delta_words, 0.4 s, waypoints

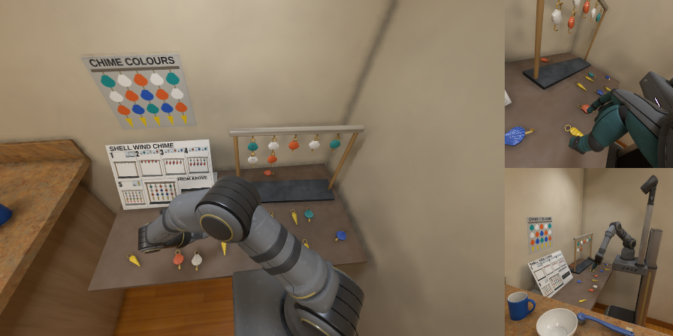R -161 679 298, -3 94 34, 99 -2 13, 33, tips 13 8 104, 13 71 105, 5 36 62. Base. Head -7 49. Camera 819, 0 75 66, 100 0 0

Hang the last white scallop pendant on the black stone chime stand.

R left 50 down 98 near 59 tipnear 10 ccw 2 tipright 1 close 1t500500500i500499500m500500500 B500500500
